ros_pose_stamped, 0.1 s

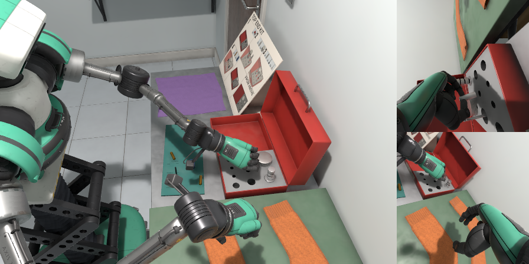R 543 -338 192, 0 0 -100, 87 49 0, 45, tips 15 17 125, 24 77 126, 7 77 126, -10 41 66, -22 39 60. L 671 -56 78, 69 34 -64, -50 86 -9, 2, tips 18 -34 106, 19 -56 109, 7 -45 63, -10 -43 57, -22 -42 52. Base. Camera 448 -660 836, 6 71 -70, 99 -12 -3
right_pose: {position: {x: 0.5428, y: -0.3383, z: 0.1915}, orientation: {x: 0.504, y: 0.864, z: 0.000, w: 0.001}}
right_gripper: {position: 0.0450}
right_thumb: {thumb_x: 0.0147, thumb_y: 0.0169, thumb_z: 0.1246}
right_index: {index_x: 0.0236, index_y: 0.0770, index_z: 0.1255}
right_middle: {middle_x: 0.0067, middle_y: 0.0768, middle_z: 0.1255}
right_ring: {ring_x: -0.0101, ring_y: 0.0406, ring_z: 0.0656}
right_little: {little_x: -0.0217, little_y: 0.0389, little_z: 0.0597}
left_pose: {position: {x: 0.6705, y: -0.0565, z: 0.0785}, orientation: {x: -0.255, y: 0.868, z: 0.072, w: 0.421}}
left_gripper: {position: 0.0017}
left_thumb: {thumb_x: 0.0177, thumb_y: -0.0338, thumb_z: 0.1064}
left_index: {index_x: 0.0186, index_y: -0.0557, index_z: 0.1086}
left_middle: {middle_x: 0.0065, middle_y: -0.0453, middle_z: 0.0629}
left_ring: {ring_x: -0.0101, ring_y: -0.0429, ring_z: 0.0565}
left_little: {little_x: -0.0221, little_y: -0.0418, little_z: 0.0517}
base: {forward: 0.0000, left: 0.0000, turn_left: 0.000}

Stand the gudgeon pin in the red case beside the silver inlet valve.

right_gripper: {position: 0.0453}
right_thumb: {thumb_x: 0.0148, thumb_y: 0.0164, thumb_z: 0.1246}
right_index: {index_x: 0.0236, index_y: 0.0776, index_z: 0.1255}
right_middle: {middle_x: 0.0067, middle_y: 0.0767, middle_z: 0.1256}
right_ring: {ring_x: -0.0102, ring_y: 0.0408, ring_z: 0.0653}
right_little: {little_x: -0.0215, little_y: 0.0388, little_z: 0.0597}
left_pose: {position: {x: 0.6679, y: -0.0568, z: 0.0720}, orientation: {x: -0.259, y: 0.866, z: 0.064, w: 0.422}}
left_gripper: {position: 0.0000}
left_thumb: {thumb_x: 0.0176, thumb_y: -0.0376, thumb_z: 0.1043}
left_index: {index_x: 0.0198, index_y: -0.0491, index_z: 0.1052}
left_middle: {middle_x: 0.0066, middle_y: -0.0453, middle_z: 0.0629}
left_ring: {ring_x: -0.0102, ring_y: -0.0431, ring_z: 0.0562}
left_little: {little_x: -0.0217, little_y: -0.0418, little_z: 0.0517}
